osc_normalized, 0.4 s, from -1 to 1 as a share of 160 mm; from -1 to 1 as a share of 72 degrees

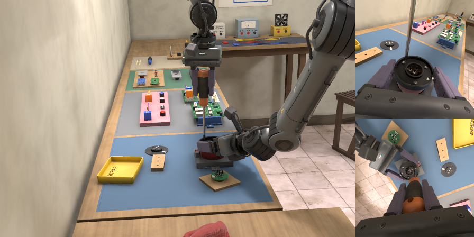R 369 25 214, 0 -1 -100, 97 -26 1, 33. L 342 30 59, 42 -85 -32, -89 -45 0, 81. Base. Camera 505 1176 544, -5 -94 -33, -100 7 -4

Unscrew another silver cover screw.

[-0.055, 0.030, -0.007, -0.003, 0.005, -0.681, 0.58, 0.000, 0.000, 0.000, 0.000, 0.000, 0.000, -0.53, 0.000, 0.000, 0.000]
